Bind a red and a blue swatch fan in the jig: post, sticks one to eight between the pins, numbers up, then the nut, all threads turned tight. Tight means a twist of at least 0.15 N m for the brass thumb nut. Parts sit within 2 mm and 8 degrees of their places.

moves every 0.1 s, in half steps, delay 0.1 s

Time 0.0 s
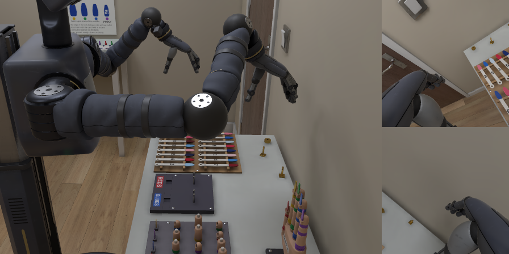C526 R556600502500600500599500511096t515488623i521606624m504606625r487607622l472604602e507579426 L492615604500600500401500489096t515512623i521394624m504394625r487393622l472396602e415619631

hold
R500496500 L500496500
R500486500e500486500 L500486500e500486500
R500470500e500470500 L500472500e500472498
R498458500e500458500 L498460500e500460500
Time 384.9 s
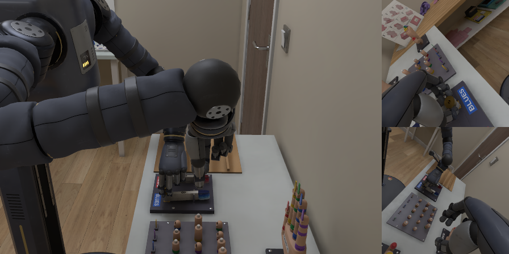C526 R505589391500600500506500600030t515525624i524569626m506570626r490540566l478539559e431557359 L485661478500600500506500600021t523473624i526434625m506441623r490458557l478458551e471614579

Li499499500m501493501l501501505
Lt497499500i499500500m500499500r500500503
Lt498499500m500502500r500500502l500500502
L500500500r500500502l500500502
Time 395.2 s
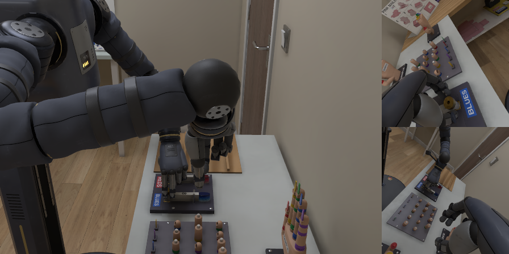C526 R504589391500600500506500600030t515525624i524569626m506570626r490540566l478539559e431557359 L485661478500600500485500599032t518477624i524430625m506430625r490460561l478460555e466617580

Lt499499500r500500502l500500502
Lr500500502l500500502
Lr500500502
Lr500500502
L500498500r500500502
L500488500
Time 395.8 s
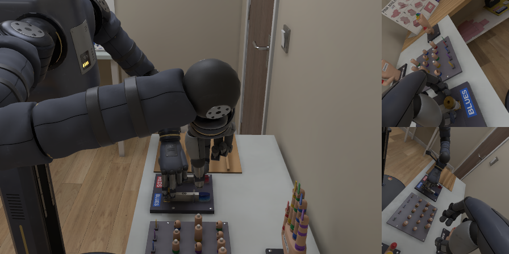C526 R505589391500600500506500600030t515525624i524569626m506570626r490540566l478539559e431557359 L485661478500600500485500599030t516476624i524430625m506430626r490460565l478461559e466617580

L498476502t499505501i500495500m500495500
L491462511500498500500t499510501i500490500m500490500e509488511
L482450520500496500500
L471440527500492500500t500506500i500495500
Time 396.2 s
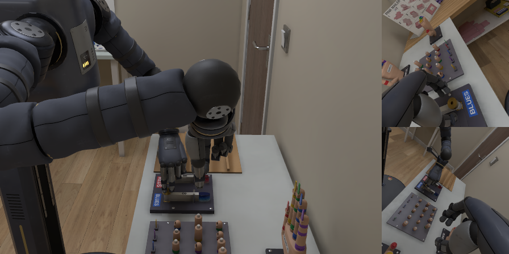C526 R505589390500600500506500600030t515525624i524569626m506570626r490540566l478539559e431557359 L484655480500600500484500599043t515482625i524423625m506423626r490460566l478461559e467616581

L463434534500488502500
L460432539500488502500
L460434539502490500500
L464440536502490500500
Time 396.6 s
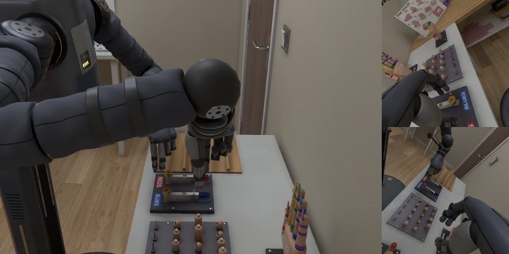C526 R504589391500600500506500600030t515525624i524569626m506570626r490540566l478539559e431557359 L476640488500600500476500597050t515485625i524421625m506420626r490460566l478461559e465614587

L467450532500492500500
L475462525500494502500
L485474514
L495486507
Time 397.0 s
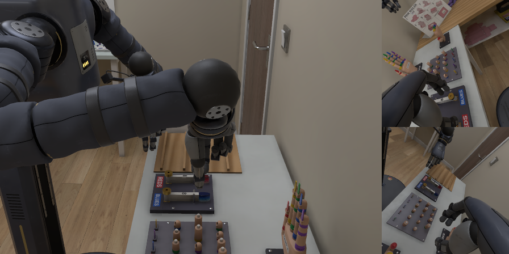C526 R504589391500600500506500600030t515525624i524569626m506570626r490540566l478539559e431557359 L469630494500600500470500596050t515485625i524421625m506420626r490460566l478461559e464612591

hold
hold
hold
hold
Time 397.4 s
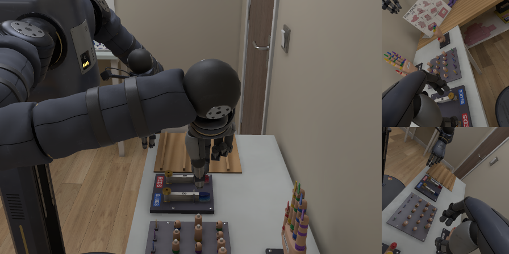C526 R505589390500600500506500600030t515525624i524569626m506570626r490540566l478539559e431557359 L469629494499600500471500596050t515485625i524421625m506420626r490460566l478461559e465612591

hold
hold
hold
hold
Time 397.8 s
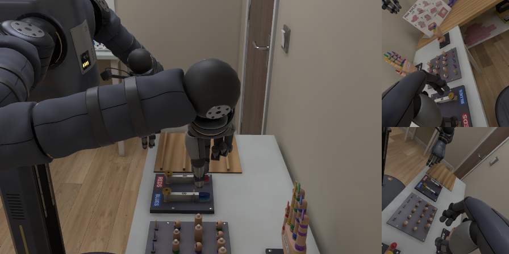C526 R505589391500600500506500600030t515525624i524569626m506570626r490540566l478539559e431557359 L469629494499600500471500596050t515485625i524421625m506420626r490460566l478461559e465612591

hold
hold
hold
hold
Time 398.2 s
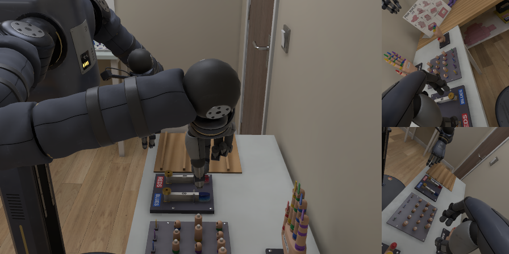C526 R505589391500600500506500600030t515525624i524569626m506570626r490540566l478539559e431557359 L469629494499600500471500596050t515485625i524421625m506420626r490460566l478461559e465612591

done
